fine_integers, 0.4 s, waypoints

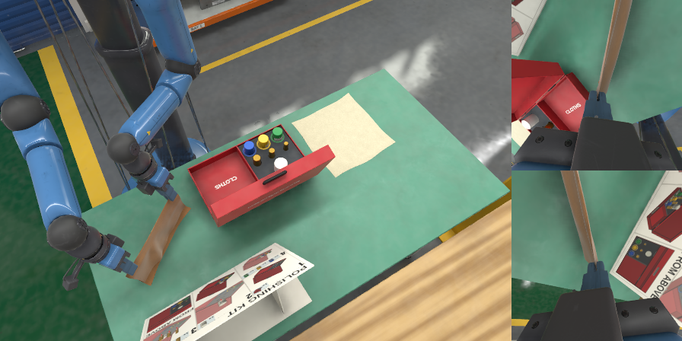R 575 126 940, 10 28 -96, 31 90 29, 3. L 363 199 941, 10 28 -95, -32 -90 -30, 3. Base. Camera 773 495 1843, -48 -5 -88, -4 100 -4
57498,12557,94029,5005,30156,4530,266,36312,19880,94113,-28014,4762,-683,287,0,0,0

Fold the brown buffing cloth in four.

56435,8924,89819,4767,29830,5861,503,34852,15966,89840,-27224,4480,-741,556,1,-9,-2
